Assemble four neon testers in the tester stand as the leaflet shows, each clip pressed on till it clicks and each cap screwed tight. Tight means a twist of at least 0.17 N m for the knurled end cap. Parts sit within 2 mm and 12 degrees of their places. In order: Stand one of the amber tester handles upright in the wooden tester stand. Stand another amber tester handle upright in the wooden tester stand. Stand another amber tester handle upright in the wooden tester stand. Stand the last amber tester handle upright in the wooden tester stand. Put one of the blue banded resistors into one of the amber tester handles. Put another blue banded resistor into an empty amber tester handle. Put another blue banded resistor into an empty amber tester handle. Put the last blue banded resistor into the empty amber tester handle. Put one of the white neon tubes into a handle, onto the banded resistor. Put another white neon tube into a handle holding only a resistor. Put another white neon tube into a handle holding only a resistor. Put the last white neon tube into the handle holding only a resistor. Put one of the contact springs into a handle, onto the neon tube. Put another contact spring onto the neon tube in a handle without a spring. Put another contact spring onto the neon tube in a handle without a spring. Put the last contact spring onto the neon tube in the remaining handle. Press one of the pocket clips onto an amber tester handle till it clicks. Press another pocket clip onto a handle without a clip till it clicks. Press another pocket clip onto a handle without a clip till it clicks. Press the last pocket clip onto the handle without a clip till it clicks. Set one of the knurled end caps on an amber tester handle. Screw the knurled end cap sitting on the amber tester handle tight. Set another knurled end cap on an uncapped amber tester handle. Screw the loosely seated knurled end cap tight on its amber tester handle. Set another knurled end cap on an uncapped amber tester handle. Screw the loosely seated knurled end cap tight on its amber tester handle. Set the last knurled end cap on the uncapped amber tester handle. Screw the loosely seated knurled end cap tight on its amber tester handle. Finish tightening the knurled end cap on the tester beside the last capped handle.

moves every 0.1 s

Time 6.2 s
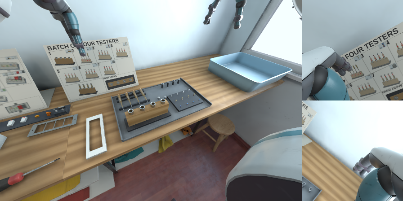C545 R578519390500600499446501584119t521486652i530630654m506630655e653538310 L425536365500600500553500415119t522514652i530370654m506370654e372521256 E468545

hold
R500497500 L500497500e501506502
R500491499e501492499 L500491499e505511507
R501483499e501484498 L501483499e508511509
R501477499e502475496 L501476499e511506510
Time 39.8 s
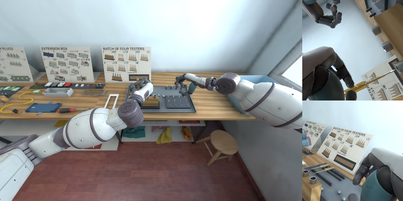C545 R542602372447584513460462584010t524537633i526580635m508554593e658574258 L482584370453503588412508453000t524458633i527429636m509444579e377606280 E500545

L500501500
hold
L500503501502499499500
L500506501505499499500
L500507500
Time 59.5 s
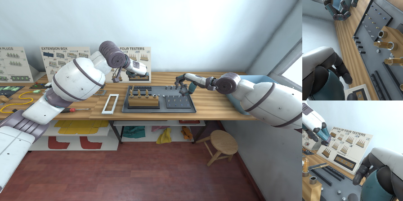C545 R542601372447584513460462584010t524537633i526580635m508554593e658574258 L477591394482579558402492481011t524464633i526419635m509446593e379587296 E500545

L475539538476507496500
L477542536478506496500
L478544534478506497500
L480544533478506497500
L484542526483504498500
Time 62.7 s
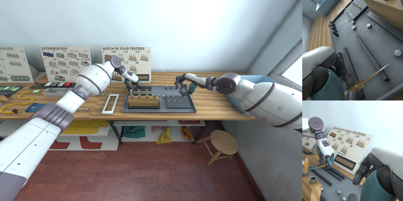C545 R542601372447584513460462584010t524537633i526580635m508554593e658574258 L463631416493598520400494497001t524459634i527429636m509446593e398589307 E500545

Lt501498498i501502498m500500498
Lm500500497
L500496500t501496499i501504499m500500496
L500487500i500504499m500500496
L501478500t500495499i500505498m500500496
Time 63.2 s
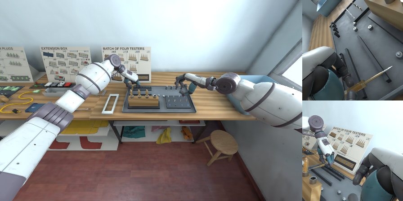C545 R542601372447584513460462584010t524537633i526580635m508554593e658574258 L463628416493598520400494497000t524458633i527429636m509446587e397588307 E500545

L504473498t500494498m500500496
L509471495503499501500i501506497m500500497e492490500
L515471491511497502500t501493498m500499497
L522469485519494503500t501493497i502507496m500499497
L531468478524493504500
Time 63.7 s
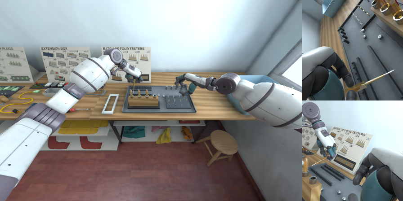C545 R542602372447584513460462584010t524537633i526580635m508554593e658574258 L470613412488592537401492489000t524457633i528429636m509445582e391586304 E500545

L537464474527492504500t501492497i502509496m500500498
L540465474529492504500
L540466474529492504500m500500498
L540467475529492504500
L539467473529492504500
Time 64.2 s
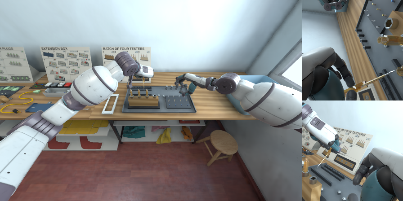C545 R542602372447584513460462584010t524537633i526580635m508554593e658574258 L487595402476567570404493473000t524457633i528430636m509445580e388592299 E500545

L537471469530492505500
L533476462531491505500
L528484455532490505500
L523490452531490505500
L518495456528491505500
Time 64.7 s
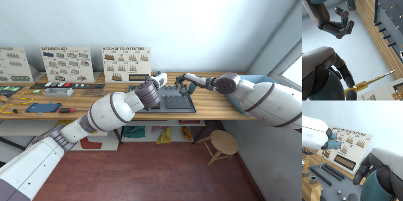C545 R542602372447584513460462584010t524537633i526580635m508554593e658574258 L503581381459517589410507457000t524457633i528430636m509445579e399609294 E500545

L514499464523492505500
L510503474516495504500e512520488
L506507484509497502500e506512492
L502512493e502507494
L501512498501499501500
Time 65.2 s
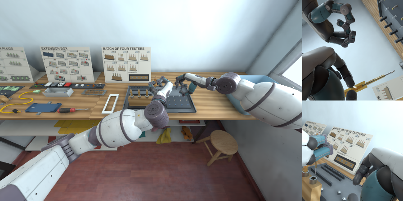C545 R542601372447584513460462584010t524537633i526580635m508554593e658574258 L507582370453498588412513454000t524457633i528430636m509445579e404618288 E500545

hold
hold
hold
L500501501499500500500
L499503500497500500500
L499504500496500500500
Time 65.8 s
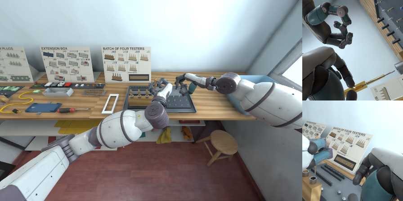C545 R542601372447584513460462584010t524537633i526580635m508554593e658574258 L507584370453500588412511453000t524457633i528430636m509445579e404619287 E500545

L500505500496500500500
L500506500
L500506500498500500500
L500506500
L500506500
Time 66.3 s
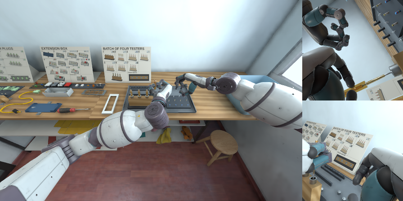C545 R542601372447584513460462584010t524537633i526580635m508554593e658574258 L506587371453503588412510453000t524457633i528430636m509445579e404619287 E500545

L500507500
L500506500
L500506500
L500506500i501509494m500499499
L500506500
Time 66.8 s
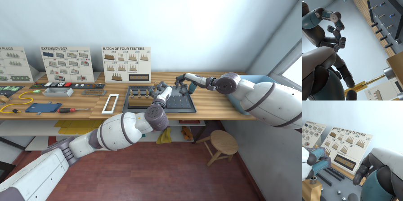C545 R542601372447584513460462584010t524537633i526580635m508554593e658574258 L507590370453503588412510453000t524457633i528430636m509444579e404621285 E500545

L500506500
L500507500
L500507500
L500506500
L500506500e498499499
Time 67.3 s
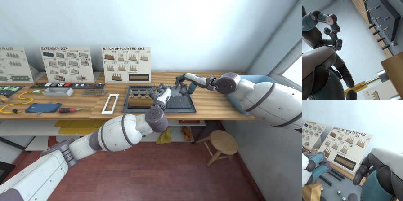C545 R542601372447584513460462584010t524537633i526580635m508554593e658574258 L507593370453503588412510453000t524457633i528430636m509444579e403622283 E500545

L500506500
L500506500
L500506500
L500506500
L500506500
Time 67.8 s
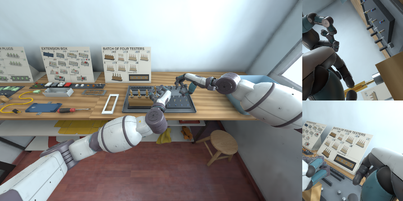C545 R542602372447584513460462584010t524537633i526580635m508554593e658574258 L507597371453503588412510453000t524457633i528430636m509444579e403622283 E500545

L500506500
L500506500
L500507500
L500507500
L500506500
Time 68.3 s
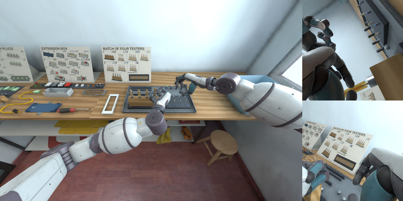C545 R542601372447584513460462584010t524537633i526580635m508554593e658574258 L507600370453503588412510453000t524457633i528430636m509444579e403624281 E500545

L500506500
L500506500
L500506500
L500506500
L500506500
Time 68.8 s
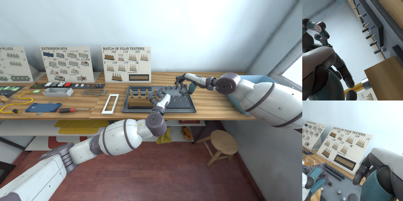C545 R542601372447584513460462584010t524537633i526580635m508554593e658574258 L507603370453503588412510453000t524457633i528430636m509444579e403625280 E500545

L500506500
L500506500e498499500
L499506501
L499503501
L500502500
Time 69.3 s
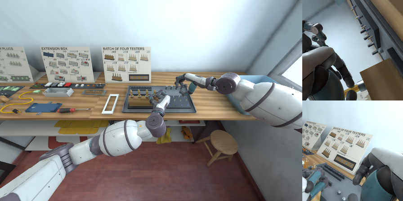C545 R542601372447584513460462584010t524537633i526580635m508554593e658574258 L507605371453503588412510453000t524457633i528430636m509444579e402625279 E500545

L500501500
hold
hold
Rt500502500i500498500 Lt502495498i501506496
Rt500502499 L500502500t500499499i500502499
Rt501511496i502490496m500500497 Lt500501500i500499500
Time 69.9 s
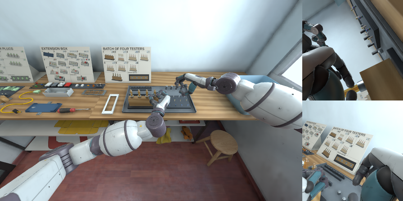C545 R542601372447584513460462584007t525539632i526578635m508554593e658574258 L507606371453503588412510453001t524458633i527429636m509444579e402625279 E500545

Rt500502500i500498500m500501500
Rt500504499i500495499m500500499 Lt500501500i500499500
Rt501511495i502488495m500500497 Lt500502500i500499500
Rt500497501i500501501m500500501 Lt500505500i499496500
Rt499494503i499507503 L500500499t500507500i499492499m500501505
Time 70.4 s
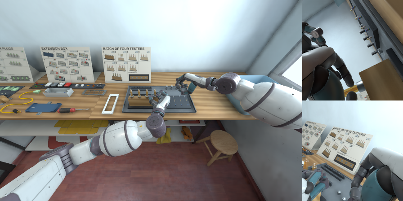C545 R542601372447584513460462584000t525548629i528567632m508554590e658574258 L507606371453503588412510453004t524460633i527427636m509444579e402625279 E500545

L504499493t500504500m500502509
L508496486t500501500m500502509
L509488484m500500507
L507477487m499500505
L502464493e506492514
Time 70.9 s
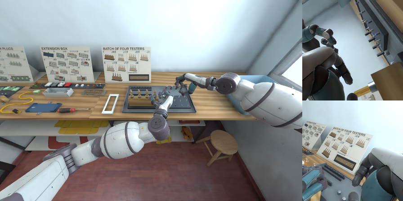C545 R542601372447584513460462584005t524540633i527576635m508555593e658574258 L510600365453503588412510453010t524464633i526420635m508446591e405626279 E500545

L496457497499499498500m500500502e502487518
L484464500495499489500
L475477501491498480500
L466489501489498473500
R499500500500500499500 L462495501488498471500
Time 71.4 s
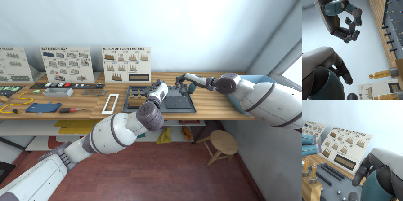C545 R542602372447584513460462584005t524540633i527576635m508555593e658574258 L499588365456528585419528449010t524464633i526420635m509446592e402624280 E500545

R497505499499499495500 L459499501487498470500e474505475
R493510498498497490500 L458500502487498470500e472502474
R487518496497494483500 L457501502487498470500e471502472
R483524495496493476500 L457502502487498470500e471502470
R481527494495492471500 L457502503487498470500e471500469
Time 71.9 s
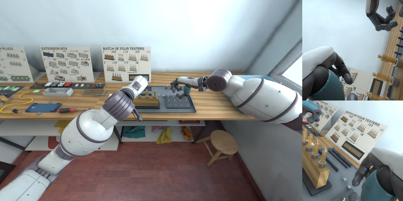C545 R537610369471595506445478581005t524540633i527576635m508555593e653574266 L479589365479565573443552437010t524464633i526420635m509446592e388626266 E500545

R481527495495492470500 L456501503487497470500e471498467
R484528495496493477500 L456502503487497471500e470497466
R489528496498496485500 L456503502487498471500
R496523497499498493500 L457504502488498470500
R498516498 L457504502488498470500
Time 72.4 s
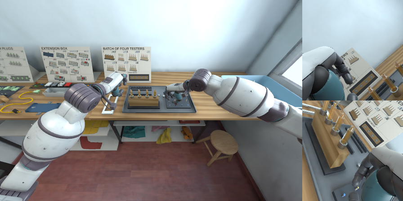C545 R533623367499600500435499576005t524540633i527576635m508555593e644577279 L458592365516582555475558422010t524464633i526420635m509446592e374624249 E500545

R500508500 L460507502488498471500
L466511502488498474500
L477520502492499483500
R500500500 L487527502
L495524500
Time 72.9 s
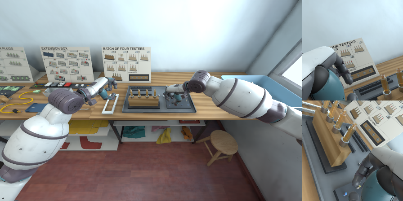C545 R533625367499600500435499576005t524540633i527576635m508555593e643578279 L447600366540580544493551414010t524464633i526420635m509446592e368624234 E500545

L499515500
L500507500
hold
hold
hold
R498504499
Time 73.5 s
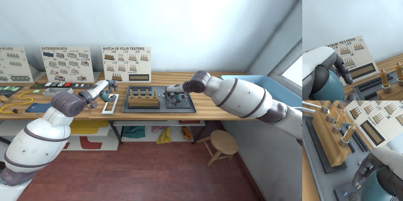C545 R533625367499600500435499576005t524540633i527576635m508555593e643578279 L446603365540580545493551414010t524464633i526420635m509446592e368625231 E500545

R497509497
R497512497
R498511499
R499509499
R500508499
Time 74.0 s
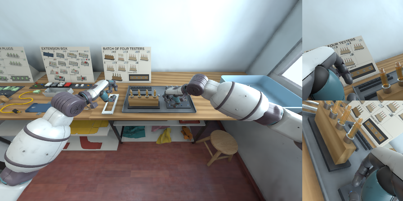C545 R532629366499600500435499576005t524540633i527576635m508555593e643580279 L446603365540580545493551414010t524464633i526420635m509446592e368625232 E500545

hold
hold
hold
Rt500503500i500499500
Rt500506500i500495500
hold
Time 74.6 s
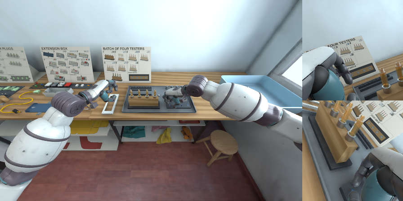C545 R532630366499600500435499576001t524543633i527574635m508555593e643581279 L446603365540580545493551414010t524464633i526420635m509446592e368625232 E500545

Rt500504500i500495500
Rt500503500i501495500
Rt500503500i501495500
Rt500503500i500495500
Rt500504500i500497500
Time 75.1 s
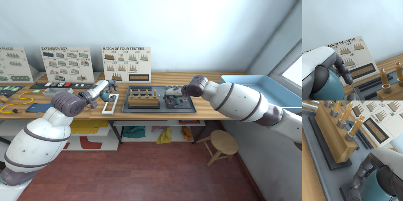C545 R532630366499600500435499576000t524548633i528567636m508555593e643580279 L446603365540580545493551414010t524464633i526420635m509446592e368625232 E500545

Rt500501499i500499499
Rt501502498i501498498m500500496
hold
Rt501503498i501496498m500500496
R500499500t500503499m500500496
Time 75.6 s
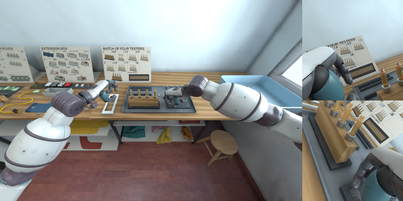C545 R532630366499600500435499576000t524548633i528567636m508555589e643580279 L446603365540580545493551414010t524464633i526420635m509446592e368625232 E500545

R500497500
R500495500m500500496
R500489500
R499481500
R498469500e501485507
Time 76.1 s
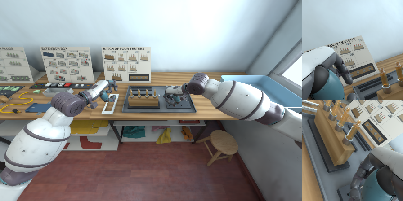C545 R532626366499600500435499576000t524548633i528567636m509555584e643579279 L446603365540580545493551414010t524464633i526420635m509446592e368625231 E500545

R497460500
R493452502
R489449503
R485448504
R482450504e486481524
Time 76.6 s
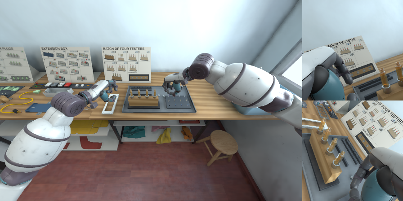C545 R528603367499600501435499576000t524548634i528567636m509555583e641571286 L446603366540580545493551414010t524464633i526420635m509446592e368625232 E500545

R471460504e479484529
R460472503
R450487503
R446496503
R445502502
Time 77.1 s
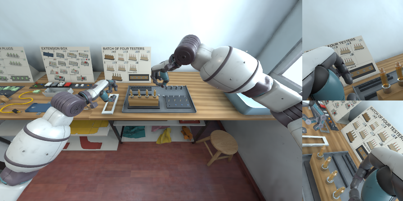C545 R511590369499600500435499576000t524548634i528567636m509555583e626567302 L446603365540580545493551414010t524464633i526420635m509446592e368625232 E500545

R445502501e458501529
R446502501
R446501502
R449502502
R454502501
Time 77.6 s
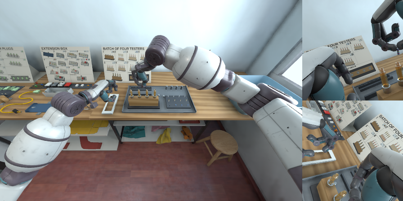C545 R480591369499600500435500576000t524548634i528567636m509555583e604569315 L446603365540580545493551414010t524464633i526420635m509446592e368625232 E500545

R463503501e470500513
R473506500
R485508501
R494510500
R499507500
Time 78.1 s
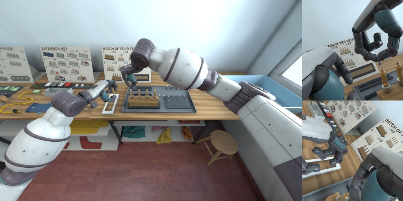C545 R468594370500600500435500576000t524548634i528567636m509555583e593570319 L446603366540580545493551414010t524464633i526420635m509446592e368625232 E500545

hold
hold
hold
R500501500
R501504500
R501506500
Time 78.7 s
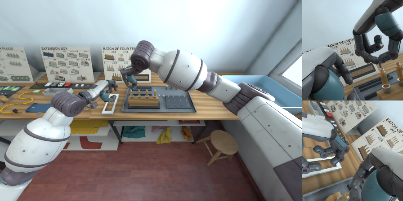C545 R468595369499600500435499576000t524548634i528567636m509555583e594571319 L446603366540580545493551414010t524464633i526420635m509446592e368625232 E500545

R501506500
R500506500
R500506500
hold
hold
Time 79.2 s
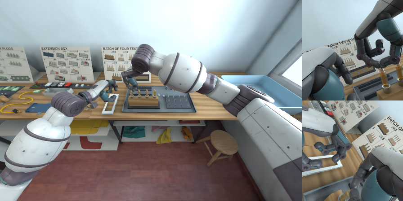C545 R468598369499600500435499576000t524548634i528567636m509555583e594572318 L446603365540580545493551414010t524464633i526420635m509446592e368625232 E500545

hold
R500499500i500498499
R500498500t500501500i500499500
R500498500t500499500i500501500
R501497500
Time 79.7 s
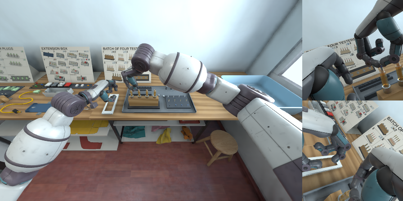C545 R468598370499600500435499576000t524548634i528567636m509555583e594572318 L446603365540580545493551414010t524464633i526420635m509446592e368625232 E500545

R505493500t500498500i500502500m500500501
R512489500t500495500i499506500m500500505
R525490499t500493500i499508500m500500507
R538493499t500495500m500500506e533494487
R550496499m500500504e543494481
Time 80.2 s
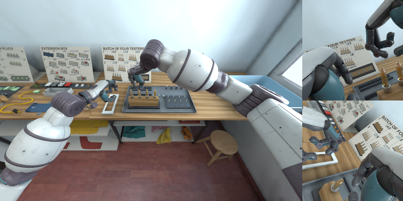C545 R480594369499600501435499576004t524541634i527575636m509554591e602571315 L446603366540580545493551414010t524464633i526420635m509446592e368626231 E500545

R556497499
R559498499
R558497499m500500501
R558497499e544493470
R558498498e542491469
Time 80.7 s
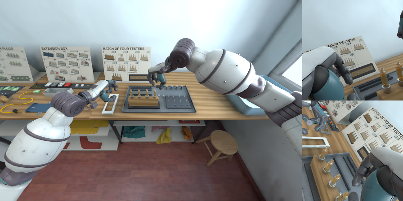C545 R506593369499600501435498576004t524540634i527576636m509554593e625569302 L446603365540580545493551414010t524464633i526420635m509446592e368625231 E500545

R558504498e539495467
R554514498e536499465
R547528499
R540539498
R536547498499500499500
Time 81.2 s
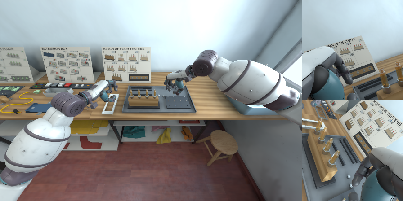C545 R532602368499600500435499576004t524540634i527576636m509554593e643569284 L446603366540580545493551414010t524464633i526420635m509446592e368625231 E500545

R533547498
R526543498
R518538498e509507484
R509527500
R503518500
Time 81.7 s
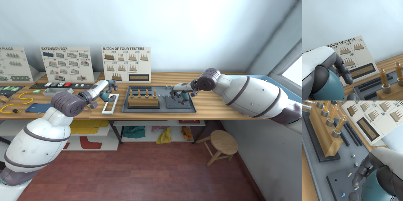C545 R544623367499600500435500576004t524540634i527576636m509554593e649574274 L446603365540580545493551414010t524464633i526420635m509446592e368625232 E500545

R500508500
R500503500
hold
hold
R498504499
R496509498
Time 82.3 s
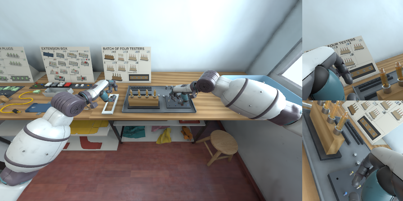C545 R544625367499600500435500576004t524540634i527576636m509554593e649575274 L446603365540580545493551414010t524464633i526420635m509446592e368625232 E500545

R496512497
R498511498
R499509499
R500507500
R500504500
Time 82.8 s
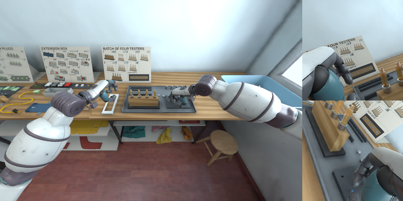C545 R542630366499600500435500576004t524540634i527576636m509554593e648577273 L446603365540580545493551414010t524464633i526420635m509446592e368625232 E500545

R500502500
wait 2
Rt500504500i500496500
Rt500505500i500495500
Rt500505500i500494500
Rt500504500i500494500
